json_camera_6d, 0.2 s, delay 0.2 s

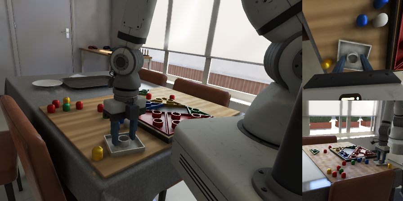R -79 109 557, -8 94 32, 76 -14 63, 48. Camera 321, 9 -94 -32
{"arm": {"position": [-0.079, 0.109, 0.557], "rotation": [-0.639, -0.296, 0.710, 0.765, -0.144, 0.628], "gripper": 0.048}}

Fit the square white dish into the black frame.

{"arm": {"position": [-0.079, 0.110, 0.558], "rotation": [-0.639, -0.299, 0.709, 0.764, -0.136, 0.630], "gripper": 0.025}}
